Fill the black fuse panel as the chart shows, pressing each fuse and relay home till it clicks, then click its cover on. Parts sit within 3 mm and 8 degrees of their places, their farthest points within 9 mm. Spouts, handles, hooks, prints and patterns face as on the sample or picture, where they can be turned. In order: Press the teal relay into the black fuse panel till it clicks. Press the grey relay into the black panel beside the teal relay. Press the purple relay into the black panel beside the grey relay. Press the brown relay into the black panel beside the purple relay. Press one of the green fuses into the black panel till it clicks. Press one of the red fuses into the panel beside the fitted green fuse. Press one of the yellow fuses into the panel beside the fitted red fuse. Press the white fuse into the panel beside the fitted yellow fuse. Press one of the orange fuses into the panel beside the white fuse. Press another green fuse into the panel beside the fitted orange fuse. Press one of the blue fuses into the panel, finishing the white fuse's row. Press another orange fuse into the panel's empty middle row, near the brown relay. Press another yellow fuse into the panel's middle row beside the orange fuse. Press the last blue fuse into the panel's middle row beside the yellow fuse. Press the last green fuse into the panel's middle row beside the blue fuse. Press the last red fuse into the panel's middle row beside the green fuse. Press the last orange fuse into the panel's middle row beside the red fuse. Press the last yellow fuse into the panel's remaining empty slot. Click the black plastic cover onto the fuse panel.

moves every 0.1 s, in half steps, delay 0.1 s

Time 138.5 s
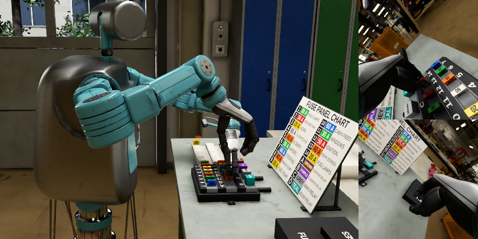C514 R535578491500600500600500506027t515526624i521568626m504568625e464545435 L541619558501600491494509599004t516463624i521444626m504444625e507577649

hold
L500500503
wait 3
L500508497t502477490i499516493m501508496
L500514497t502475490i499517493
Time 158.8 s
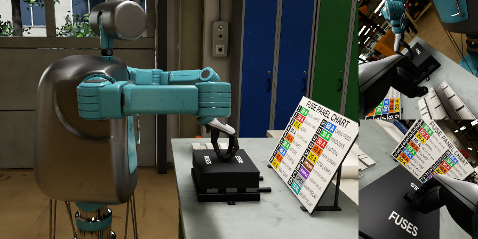C514 R538610574503600502600497505011t515534624i521559626m504561625e521548501 L530602631500600491494509599035t515478624i521429625m505428625e471563695

R500510500
hold
hold
R500508500
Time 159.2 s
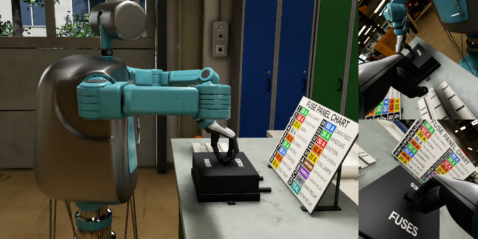C514 R538612574503600502600497505011t515534624i521559626m504561625e521549501 L530602631500600491494509599035t515478624i521429625m505428625e471563695

R500518500
R500524500
R500524500
R500524500
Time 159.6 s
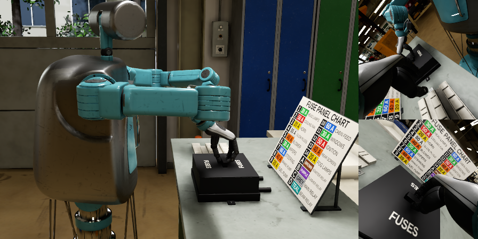C514 R538614574504600502600496505011t514533624i521559626m504560624e521551501 L529602631501600491494509599035t515478624i521429625m505428625e471563695

hold
hold
R500526497
R500530497
hold
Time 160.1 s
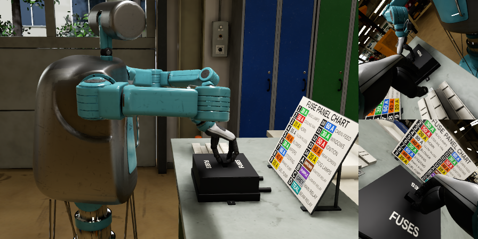C514 R539614575504600502600496505011t514533624i521559626m504560624e521551501 L529602631501600491494509599035t515478624i521429625m505428625e471563695

R500530497
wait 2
R500514497t501506499i500495499m500499500
R500502497t500499500i500499500m500499500
R500498500i500501500m500501500
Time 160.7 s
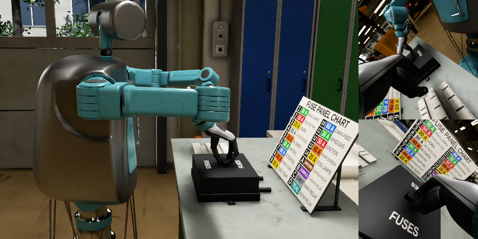C514 R538614574503600502600497505012t514533624i521559626m504560624e521551501 L529602631501600491494509599035t515478624i521429625m505428625e471563695

R498496499t500499500i500502500m500502500
R498494499t500499500i500502500m500503500
R500494500t500498500i500503500m500503500
R500490500t500492500i500510499m500508500
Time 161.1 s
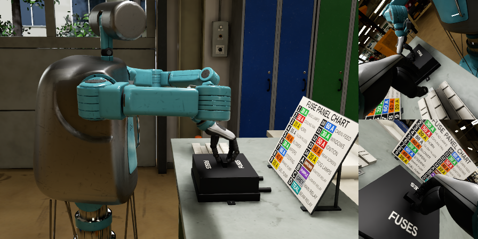C514 R538613574503600502600497505016t514531624i521562626m504563624e521550501 L529602631501600491494509599035t515478624i521429625m505428625e471563695

R500484500t501487500i500514499m500514501
R501474498t501486500i500515499m500515501
R501464498m500509501
R497450497m500504500
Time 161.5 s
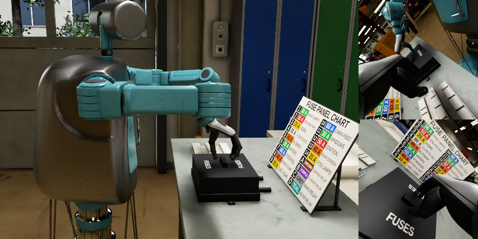C514 R539609574503600502600497505045t515517625i521577625m504578625e521548501 L529602631501600491494509599035t515478624i521429625m505428625e471563695

R491440492
R478434479
R467434461
R459440452
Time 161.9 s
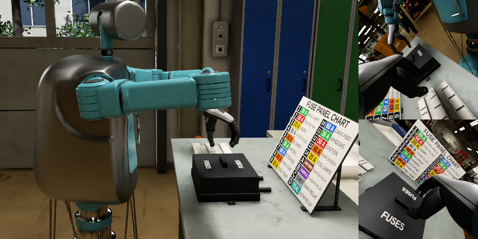C514 R535596571503600502600497505050t515515624i521580625m504580625e520541498 L530602631500600491494509599035t515478624i521429625m505428625e471563695

R458450451
R464464462
R475476474
R488488487
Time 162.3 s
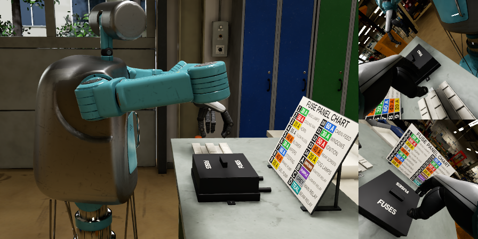C514 R528587562503600502600497505050t515515624i521580625m504580625e517535489 L529602631501600491494509599035t515478624i521429625m505428625e471563695

hold
hold
hold
hold
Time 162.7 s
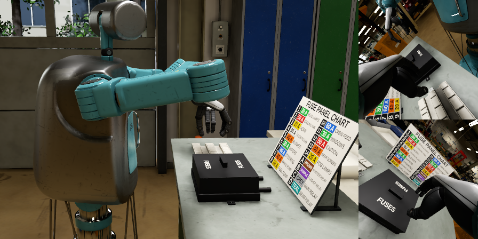C514 R527586561503600502600497505050t515515624i521580625m504580625e517534488 L529602631500600491494509599035t515478624i521429625m505428625e471563695

hold
hold
hold
hold
